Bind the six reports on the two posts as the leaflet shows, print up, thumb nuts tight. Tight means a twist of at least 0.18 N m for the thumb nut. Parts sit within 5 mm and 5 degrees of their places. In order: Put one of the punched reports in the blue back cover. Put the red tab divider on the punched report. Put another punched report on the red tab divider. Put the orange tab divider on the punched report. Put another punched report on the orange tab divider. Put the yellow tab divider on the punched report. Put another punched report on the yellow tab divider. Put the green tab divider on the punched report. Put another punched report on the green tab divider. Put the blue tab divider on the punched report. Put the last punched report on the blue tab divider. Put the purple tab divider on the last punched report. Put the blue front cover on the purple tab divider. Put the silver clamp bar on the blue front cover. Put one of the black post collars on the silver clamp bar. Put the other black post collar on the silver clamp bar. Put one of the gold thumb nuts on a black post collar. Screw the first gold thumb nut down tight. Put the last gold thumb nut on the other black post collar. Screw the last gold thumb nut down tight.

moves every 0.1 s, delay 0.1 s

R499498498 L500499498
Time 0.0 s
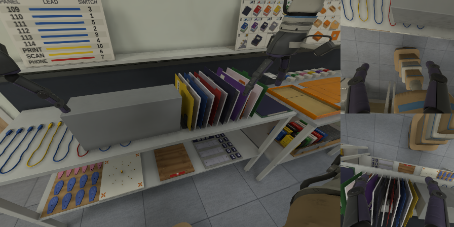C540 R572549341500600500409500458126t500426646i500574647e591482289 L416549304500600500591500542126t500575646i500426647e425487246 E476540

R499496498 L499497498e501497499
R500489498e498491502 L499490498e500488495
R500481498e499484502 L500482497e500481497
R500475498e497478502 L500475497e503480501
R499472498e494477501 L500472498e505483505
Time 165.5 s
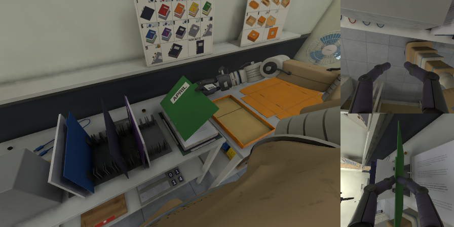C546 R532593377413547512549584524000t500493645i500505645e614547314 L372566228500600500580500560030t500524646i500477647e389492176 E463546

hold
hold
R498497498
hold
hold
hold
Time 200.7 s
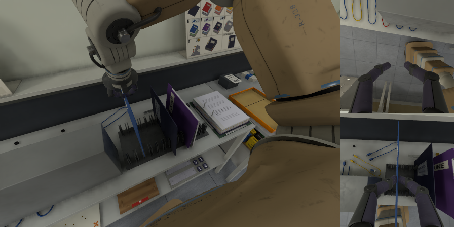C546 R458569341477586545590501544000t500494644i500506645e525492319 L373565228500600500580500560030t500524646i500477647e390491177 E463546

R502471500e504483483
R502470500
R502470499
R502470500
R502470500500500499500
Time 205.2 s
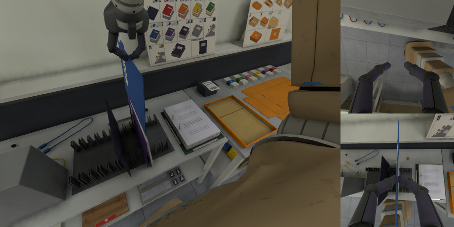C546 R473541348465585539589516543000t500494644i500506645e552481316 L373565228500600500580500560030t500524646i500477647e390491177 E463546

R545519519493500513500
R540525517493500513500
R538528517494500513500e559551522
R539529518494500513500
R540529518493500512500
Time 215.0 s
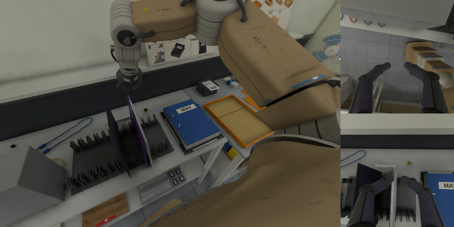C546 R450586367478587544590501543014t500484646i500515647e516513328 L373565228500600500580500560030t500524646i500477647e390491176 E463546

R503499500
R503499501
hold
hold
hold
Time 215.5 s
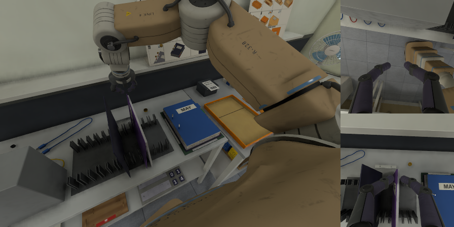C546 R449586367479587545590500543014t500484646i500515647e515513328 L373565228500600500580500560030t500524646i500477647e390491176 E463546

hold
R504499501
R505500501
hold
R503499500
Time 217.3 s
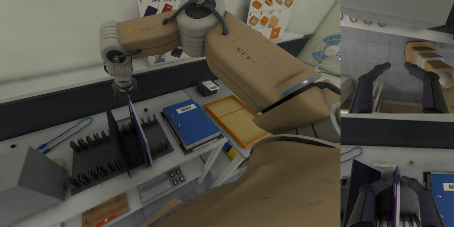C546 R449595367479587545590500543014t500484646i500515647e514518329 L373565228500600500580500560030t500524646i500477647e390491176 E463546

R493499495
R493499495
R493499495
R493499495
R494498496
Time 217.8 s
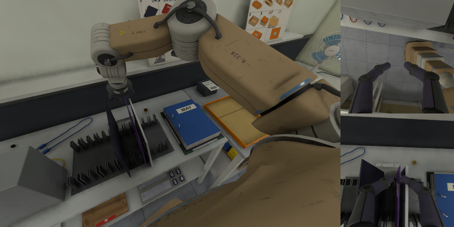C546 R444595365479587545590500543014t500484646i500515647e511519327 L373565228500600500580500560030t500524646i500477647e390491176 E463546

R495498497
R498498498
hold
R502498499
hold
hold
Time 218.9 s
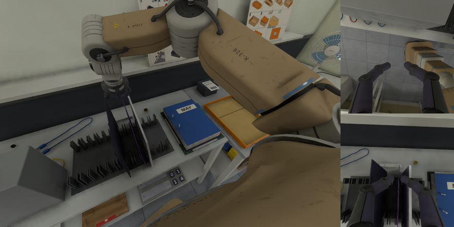C546 R444590360477586545590502544014t500484646i500515647e513515327 L373565228500600500580500560030t500524646i500477647e390491176 E463546

R528499475499500503500t500501500
R529500472498500502500
R529500472498500502500e518488505
R528500473498500503500e517485502
R527501474498500502500e515488502
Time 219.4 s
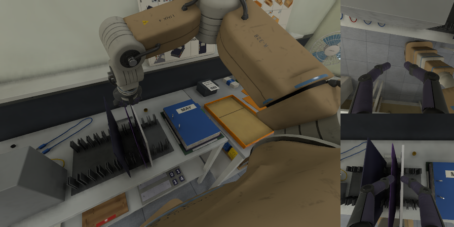C546 R458590346471585543589508544013t500485646i500515647e525509332 L373565228500600500580500560030t500524646i500477647e390491176 E463546

R519501484498500501500
hold
hold
R501499499
hold
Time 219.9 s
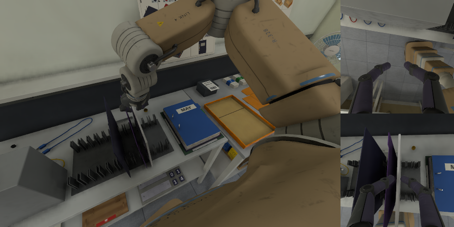C546 R463591342470586542589509544013t500485646i500515647e527508332 L373565228500600500580500560030t500524646i500477647e390491176 E463546

hold
hold
hold
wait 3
R501499499
hold
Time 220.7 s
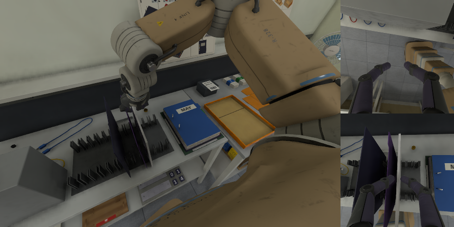C546 R463591342470586542589509544013t500485646i500515647e527508332 L373565228500600500580500560030t500524646i500477647e390491176 E463546

hold
hold
R502510501498501504500
R502520501496501507500
R502522501497500505500
R502518500i500498499
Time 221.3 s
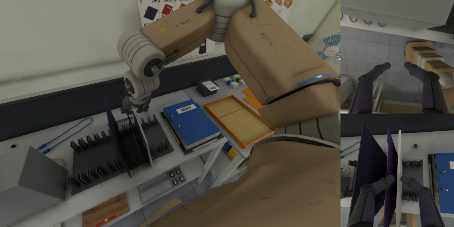C546 R463596342466586539589516543013t500485646i500515647e529513336 L373565228500600500580500560030t500524646i500477647e390491176 E463546

R502512499500500501500t500504499i500493498
R501506499t500501500i500499500
Rt500504499i500495498
Rt500500501i500501501
Rt500504501i500497501
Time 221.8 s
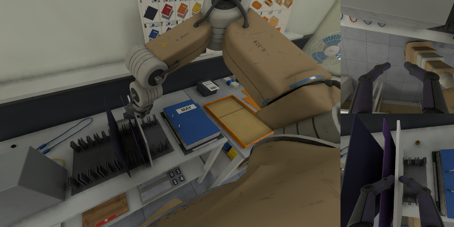C546 R463601342465585539589517543006t500488645i500511646e529516337 L373565228500600500580500560030t500524646i500477647e390491176 E463546

Rt500503499i500496499
Rt500513494i500481491
Rt500520489i500470483
Rt500521488i500469481
R502498499t500522488i500469481
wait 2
Rt500521488
hold
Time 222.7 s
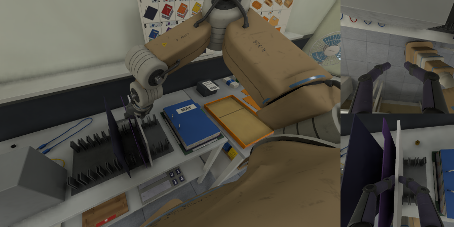C546 R463601342465585539589517543001t500491645i500509646e529516337 L373565228500600500580500560030t500524646i500477647e390491176 E463546

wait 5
R501497499
hold
hold
hold
R502489499500500499500
R502480499501500496500
R501470498503500493500
R500461498505500491500e486467476
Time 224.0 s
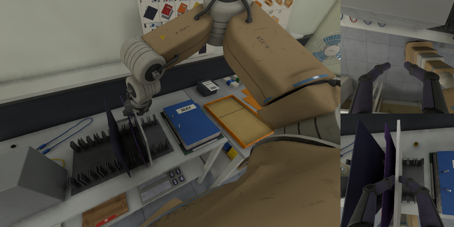C546 R463596342469586540589512543001t500491645i500509646e528513335 L373565228500600500580500560030t500524646i500477647e390491176 E463546

R500452499504500492500e492462473
R502445500503500494500e501468478
R505446501
R511452504500500501500
R523471511497500507500
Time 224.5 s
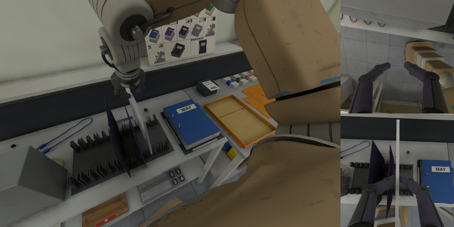C546 R465568343477587544590502544001t500492645i500509646e531494324 L373565228500600500580500560030t500524646i500477647e390491177 E463546

R536493518494500512500
R546506523492500515500
R551512524492500516500
R549513521492501516500
R546511519492501516500e581547500
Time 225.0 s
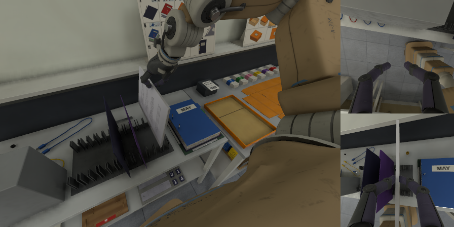C546 R486571354454582533585532541001t500492645i500509646e571509336 L373565228500600500580500560030t500524646i500477647e390491176 E463546

R544510519493500516500e576550488
R545511520492500517500e569554478
R545512520492500517500e559551470
R546512521492500517500
R545512520492500517500
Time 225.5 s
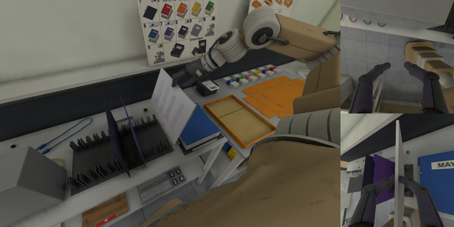C546 R509578365430569521571561534001t500491645i500509646e606536324 L372565228500600500580500560030t500524646i500477647e389491176 E463546

R544511520492500517500
R540511518493500516500
R535512515494501514500
R521515508496501508500
R509517503
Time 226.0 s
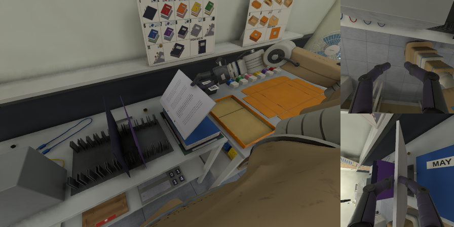C546 R528585374415551514553581525001t500491645i500509646e615546313 L372565228500600500580500560030t500524646i500477647e389491176 E463546

R502510500500500501500
R500501498
hold
hold
hold
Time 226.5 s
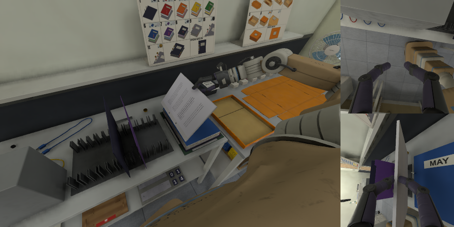C546 R528588374415551514553581525001t500491645i500509646e615546313 L372565228500600500580500560030t500524646i500477647e389491176 E463546

hold
R499497498
R498497498
R498497498
hold
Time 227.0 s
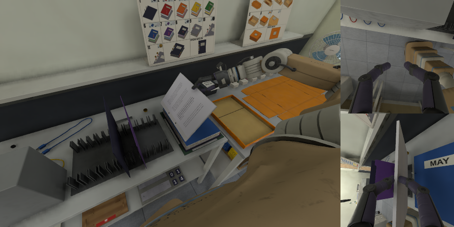C546 R528588374415551514553581525001t500491645i500509646e615546313 L372565228500600500580500560030t500524646i500477647e389491176 E463546

hold
R503502499
R506506501
R507506501
R506504501500499501500
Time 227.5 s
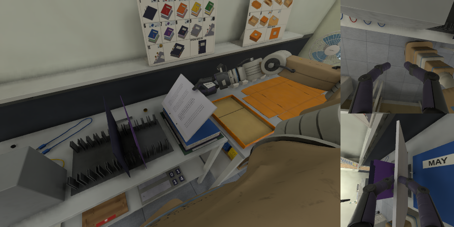C546 R530591375415551514553581525001t500491645i500509646e615546313 L372565228500600500580500560030t500524646i500477647e389491176 E463546

R505503501
R505504501
R511510504498501501500
R518516507497501502500
R521520508496500502500
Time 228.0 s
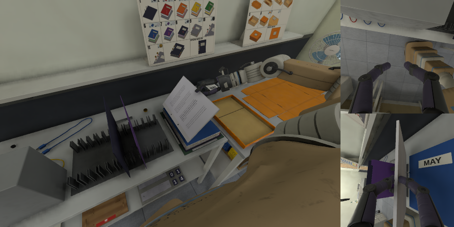C546 R535596378414550513551583524001t500491645i500508645e614545315 L372565228500600500580500560030t500524646i500477647e389491176 E463546

R519522508496500502500
R516522507497501502500
R514520506497501502500
R512517504
R510516503498500501500
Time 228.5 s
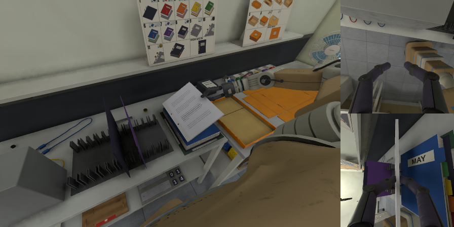C546 R544608382413547510548586518000t500492644i500509646e609544320 L372565228500600500580500560030t500524646i500477647e389491176 E463546

R508515502t500519490i500468480e488503512
R507515502499501501500e487508511
R506515502499501501500e487514510
R505515502499500501500i500467479e488519508
R505515501e488523506
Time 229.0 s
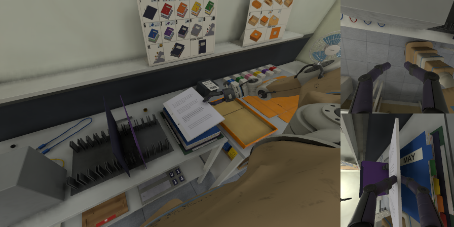C546 R547618384412546508547587515000t500493644i500510647e603549326 L372565228500600500580500560030t500524646i500477647e389491176 E463546

R505516500500501501500e489524504
R503516500e490524502
R503514499t500518491i500466478e494517500
R502508499e496510500
hold
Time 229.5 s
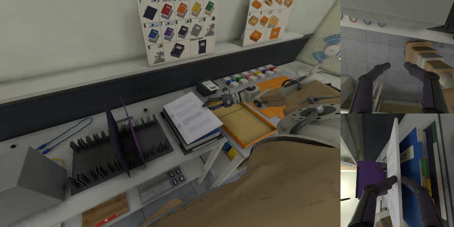C546 R548626384411545508546588514000t500493644i500510647e599560327 L372565228500600500580500560030t500524646i500477647e389491176 E463546

R503498500
hold
hold
R502506500502500495500
R502514500504499492500
R503516499504499491500
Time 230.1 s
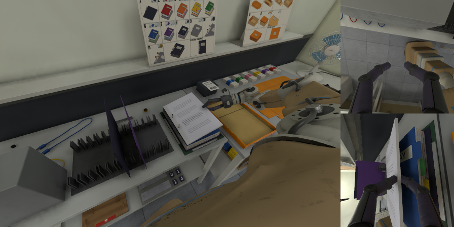C546 R548629384413549509549585516000t500493644i500510647e598559328 L372565228500600500580500560030t500524646i500477647e389491176 E463546

R503513499504500491500
R502507499503500494500t500516492i500465476
hold
hold
hold
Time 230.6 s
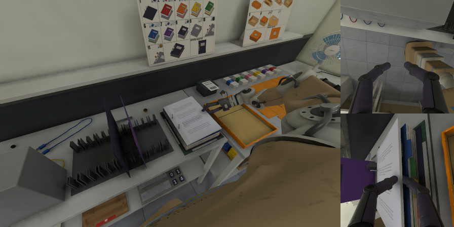C546 R549634384418556511557580520001t500494644i500511648e598557329 L372565228500600500580500560030t500524646i500477647e389491176 E463546

R501499500500499498500t500508497i500480490
R501500501501499497500t500501500i500499500
R503499502502500495500t500498500i500502500
R507497503504500493500t500496500i500503499
R508496503505499492500t500491500i500506498
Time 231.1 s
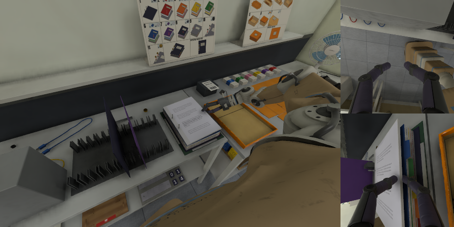C546 R549635385421560511561577521007t500492644i500515649e597555330 L372565228500600500580500560030t500524646i500477647e389491176 E463546

R507496502504498492500t500490501
R504497500502499494500t500493501i500503498
Rt500497501i500500499
Ri500499500
hold
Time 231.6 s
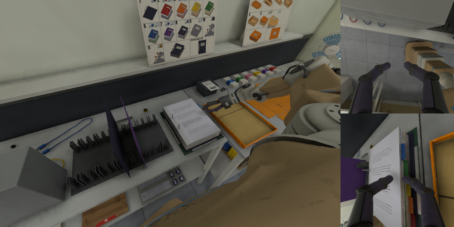C546 R552634386426566513567569526021t500482646i500519646e599548330 L372565228500600500580500560030t500524646i500477647e389491176 E463546

R500495499i500499500
R501482500e509491494
R499468499500501501500i500498499e518486486
R489464493501500500500t500503499i500494498e520488482
R477465486502499497500t500499500i500500501
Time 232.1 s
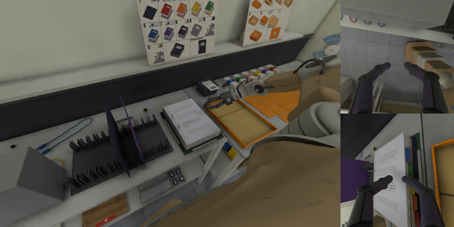C546 R552626386426566514567570525019t500482646i500518646e603545327 L372565228500600500580500560030t500524646i500477647e389491176 E463546

R463469479503499493500t500502499i500496499
R453472475504499491500t500498501i500502501
R448472474506499490500t500503500i500496499
R448473474506499490500t500502501i500500501
R449474473505499490500t500503499i500495499
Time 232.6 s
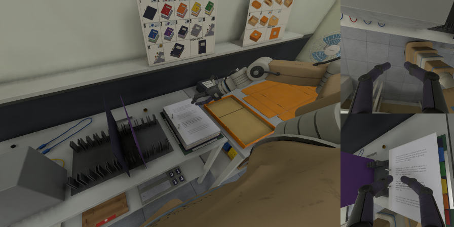C546 R529611375436574520576557532014t500484645i500514646e610543320 L372565228500600500580500560030t500524646i500477647e389491177 E463546

R449475473505499491500t500499500i500501500e474484527
R448474473506499491500t500503499i500496498e463481532
R447474473506499491500t500501501i500500501e450474535
R447474473505499491500t500502499i500496499
R447474473505499490500t500501501i500500501
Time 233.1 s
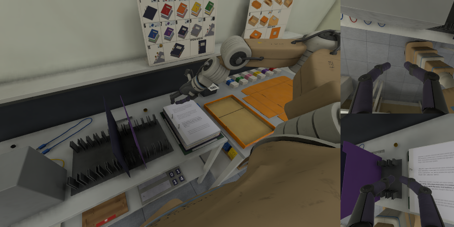C546 R499596360451582528584537539009t500487645i500512646e587529337 L372565228500600500580500560030t500524646i500477647e389491176 E463546

R447474472506500490500t500503499i500496499
R448476472506500490500t500501501i500501501
R447479472506500490500t500502499i500496499e412463493
R446483471506499489500t500498501i500502501e410460476
R447492471507499487500t500499501e409464460
